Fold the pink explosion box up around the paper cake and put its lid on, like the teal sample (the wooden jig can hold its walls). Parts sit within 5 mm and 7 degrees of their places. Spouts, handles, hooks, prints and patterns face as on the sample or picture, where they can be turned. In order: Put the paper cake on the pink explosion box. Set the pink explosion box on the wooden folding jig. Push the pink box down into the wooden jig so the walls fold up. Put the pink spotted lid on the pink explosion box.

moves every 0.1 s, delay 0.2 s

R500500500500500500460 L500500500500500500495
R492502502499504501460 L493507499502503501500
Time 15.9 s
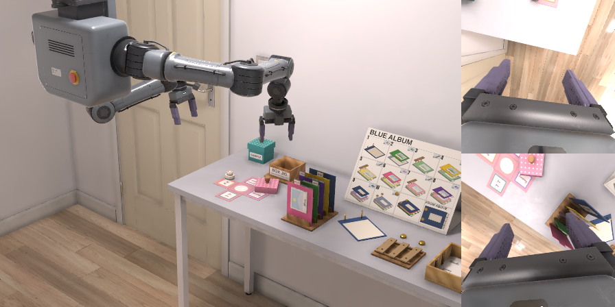C523 R545721809499598521599498511094e516640729 L457735895520598491438506422094e377708853

R481506506498510503460 L483518497505508503500
R472509508498515505500 L473526494508512505500
R469509509499517506500 L470529491509515505500
R468509510500517507460 L470529488508516505500
R467509510500516507500 L470528485507516505500
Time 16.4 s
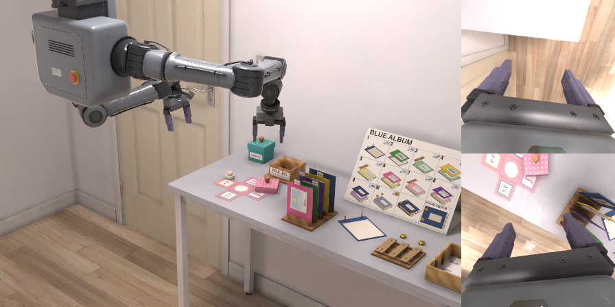C523 R536724812498598519600504494079e517641730 L449744893514599498427509432089e370712852

R467509511500516507500 L470526483506517505500
R468509511501517508500 L470525481505518505500
R468509510501517508500 L470523478504518504500
R468509510500516508500 L471522475504518504500
R467509511500516509500 L471520473503518504500
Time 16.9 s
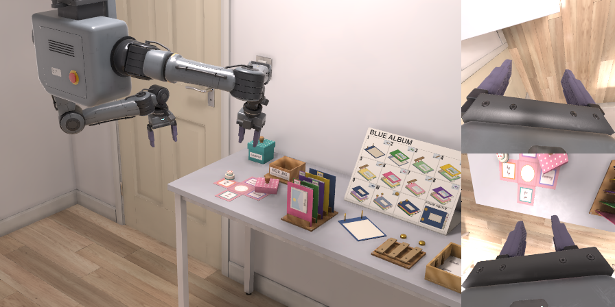C523 R518729817490597521591517462046e517645732 L432759884505600507408508461089e350717848

R468509511500516509500 L472518472502518504500
R468509510500516509500 L472517469501518504500
R467509511500516509500 L471516467500519503500
R468509511499516508500e501506509 L471514466499519503500
R468509511498516508500 L471512464498518503500
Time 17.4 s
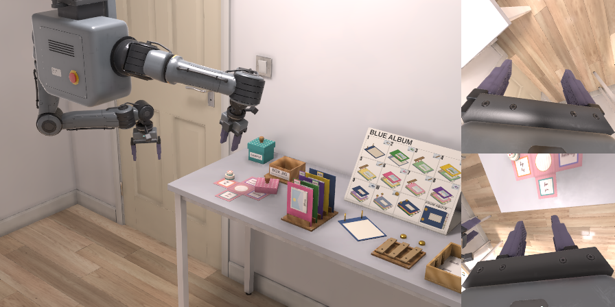C523 R500734823481595525571531437046e517649734 L416769868501599511400502495089e330717844

R468508511499516509500 L472509463498518502500
R467509510499516509500 L470508460497519502500
R468509510498516509500 L470506459496518502500
R468508511497516509500 L472504460496517501500
R468508511497516508500 L476502466496515500500
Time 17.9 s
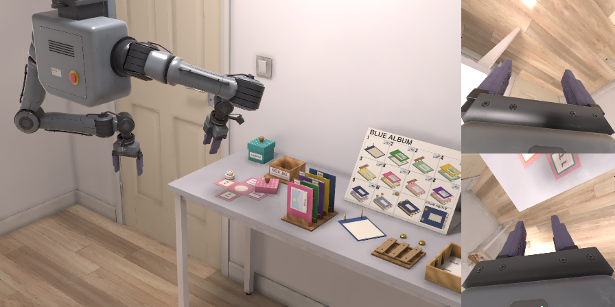C523 R480740829474592530539538416046e516656740 L398775844500600505406498534089e308712839

R468509510497516508500 L480500473496511501500
R469509510497516509500 L488500482497507501500
R469509511496515509500 L496500493
R469510510496515508500
R469510510496516508500
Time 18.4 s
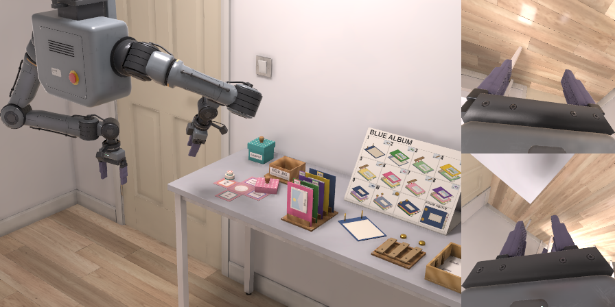C523 R462745835468589532505536407046e514665747 L389775832500600500414500551089e300708838

R469511509495516508500
R469512510495515508500
R469513511495515508500
R471514510495515508500e489517515
R472516509494515508500e489517514
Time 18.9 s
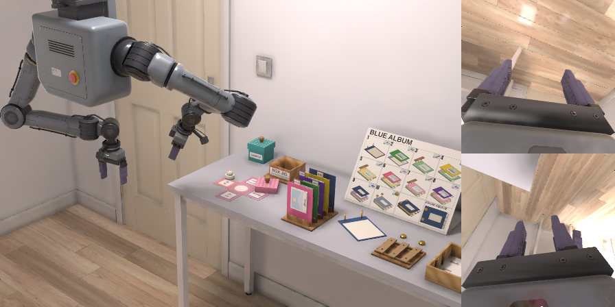C523 R446750840465587534475527407046e510674754 L389775832500600500414500551089e300708837

R472517508494515508500
R472519508494516507500
R474520508493515507500
R477520507494514507500
R482518506495512506500
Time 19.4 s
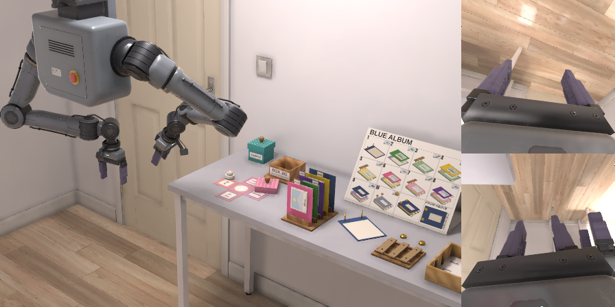C523 R429761845462586534443508418046e501687763 L389775832500600500414500551089e300708837

R488513503497508504500
hold
hold
R501500500500500500500
hold
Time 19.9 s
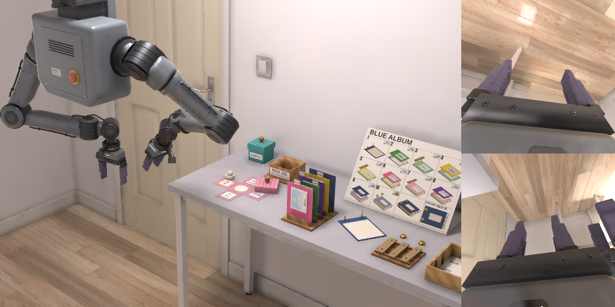C523 R424767847461585535433500426046e496692764 L389775832500600500414500551089e300708837

hold
B504497499
B511491497
B519485494
B525479492
B531474491
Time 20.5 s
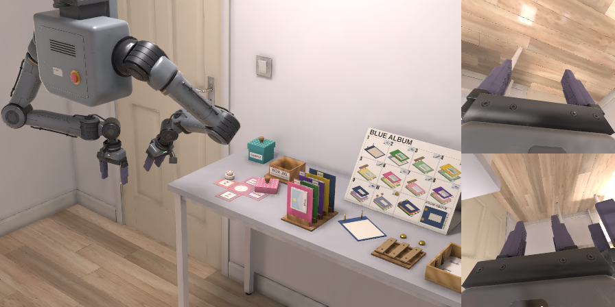C523 R427767848461585535433500426046e502692764 L393775833500600500414500551089e306708839

B537470490
B542466488
B545463486
B548460485
B550459485
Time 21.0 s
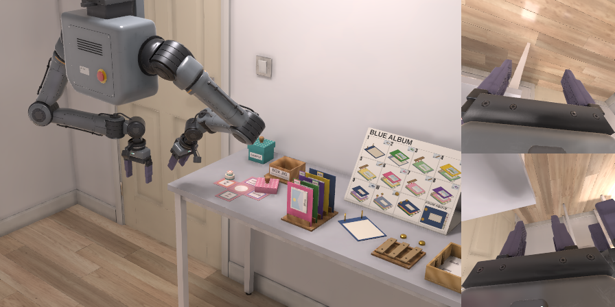C523 R455767850463585537430500429046e527692764 L420775837500600500416500555089e336708847

B552458485
B552457485
B551458485
B549459485
B547462486
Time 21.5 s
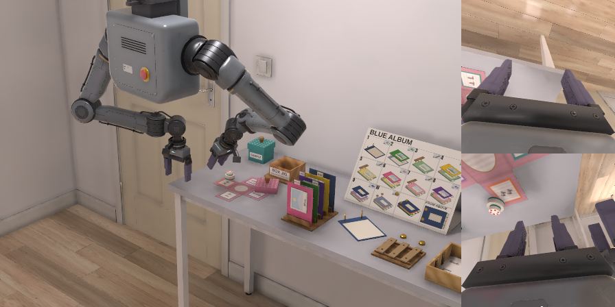C523 R496767852465585539426500433046e562692761 L460775841500600500420500560089e376708856

B543465487
B538468489
B533473490
B528478492
B521483494
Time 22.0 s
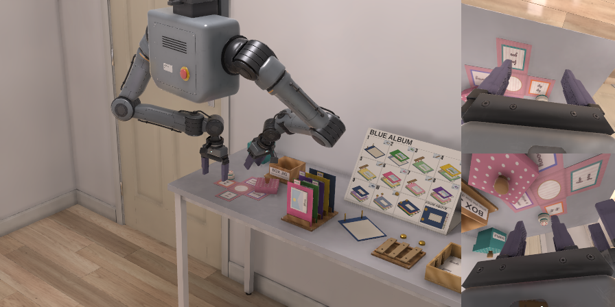C523 R530767851467585541422500437046e590692758 L493775842500600500423500564089e408708861

B514489496
B507495498
hold
hold
hold
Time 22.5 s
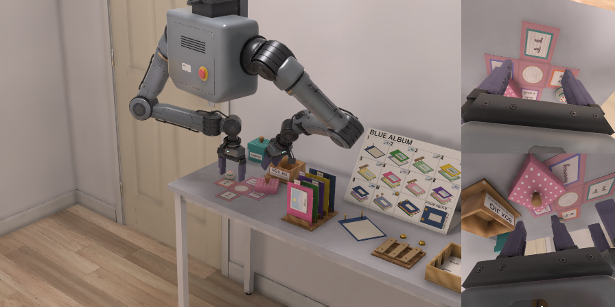C523 R542767851468585541421500438046e598692757 L505775842500600500424500565089e418708863

hold
L500500502500500500473
L500502513
L500503527
L499504539
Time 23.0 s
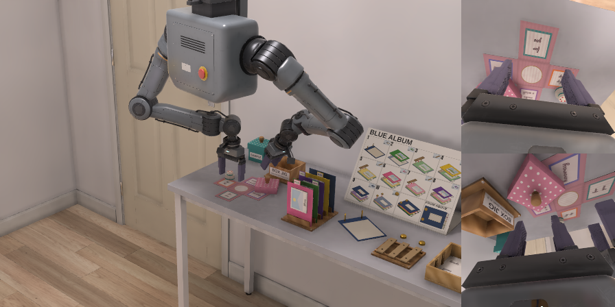C523 R541767851468585541421500438046e598692757 L504775843500600500424500565089e417708860

L498506547
L498506548
L499505544
L499504536
L499503526
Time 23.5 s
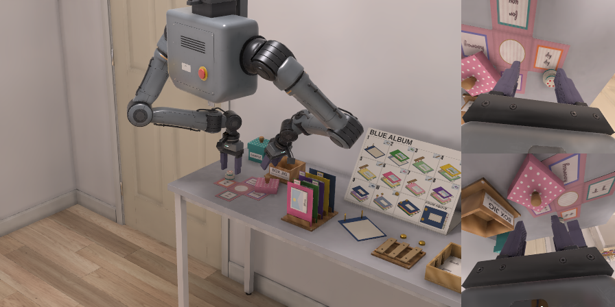C523 R541767851468585541421500438046e598692757 L504778866500600499424500565062e420709838

L499502514
hold
hold
hold
R499511501 L501511500
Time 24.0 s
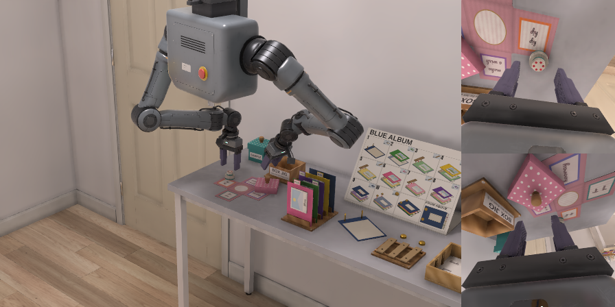C523 R541767851468585541421500438046e598692757 L503779875500600500424500565062e423710835

R498521501 L500523500
R497525501 L499525500
R497525502 L500521500
R498521502 L500516500
R499517501 L499511500
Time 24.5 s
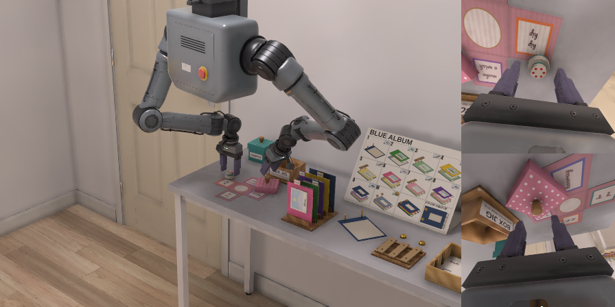C523 R540776852467585541421500438046e595696758 L503788875500600500424500565062e426711835

R499512500 L500505500
R499508501
R500504501
R500501500
hold
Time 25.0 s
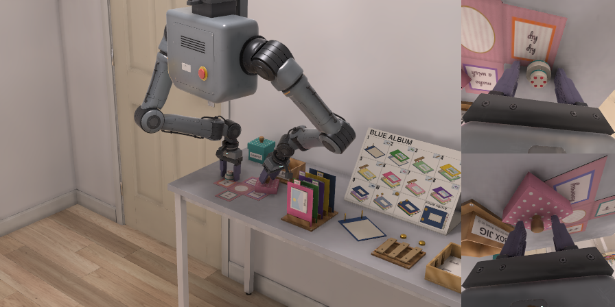C523 R540783852467585541421500438046e592698759 L503792875500600500424500565062e427711835

hold
R500500500500500500467 L500500500500500500474
hold
hold
hold
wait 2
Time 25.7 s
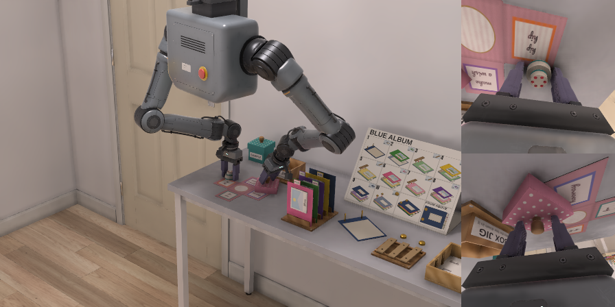C523 R539783852468585541421500438042e592698759 L503792875500600500424500565039e427711835

hold
hold
hold
R500500500500500500490
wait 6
R500485499
R499469498 L501499499
R497459492e514487492 L503490494
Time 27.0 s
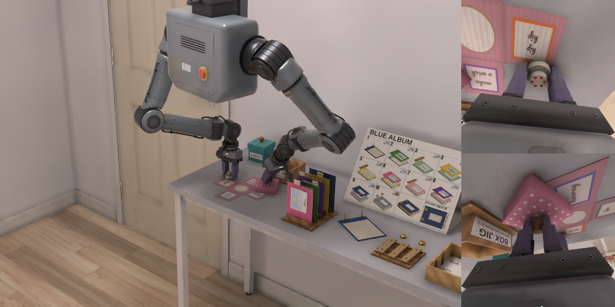C523 R539783852468585541421500438020e592698759 L503792875500600500424500565039e427711835

R491457483 L506482488
R483468469 L513486474
R477483458 L519494461
R475493452 L519499458
R475498452 L516501463
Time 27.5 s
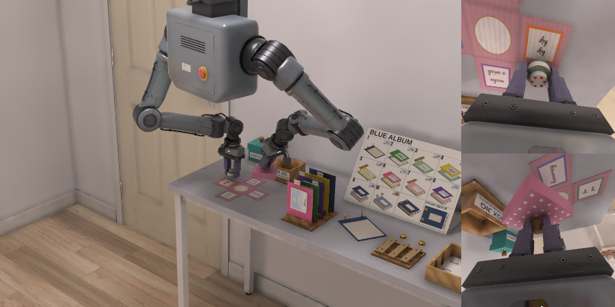C523 R534763842468585541421500438020e598692747 L508787867500600500424500565039e424711843

R476500455e493494463 L512506473
R477501458e493493466 L509511482
R482500467 L505512490
R487500476 L501510496
R493500487 L500506500
